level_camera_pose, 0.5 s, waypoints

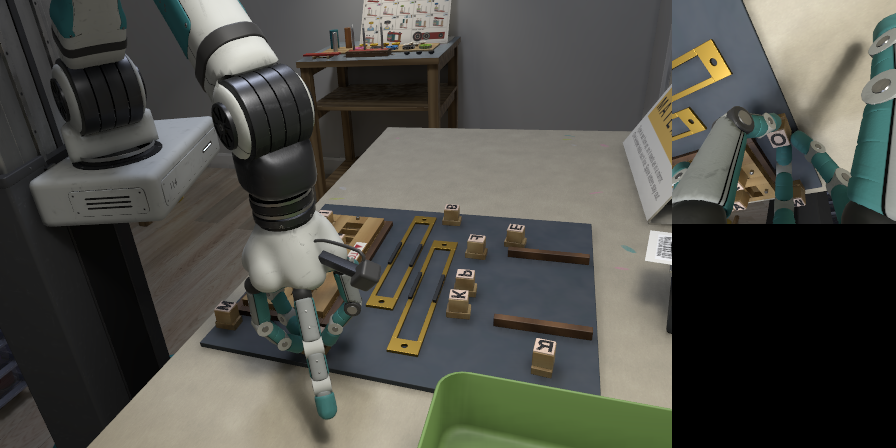R -64 365 468, 4 100 6, -99 3 14, 20, tips 0 -19 147, 109 -36 133, 9 13 146, -11 15 147, -110 -36 132. Base. Camera 408, -4 45 89, 100 10 0
R484591367504600506401503514020t500500500i500500500m500500500r500500500l500500500 B500500500

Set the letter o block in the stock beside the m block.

R485581372502600508401503486017t500501500i502500499m501501501r501498499
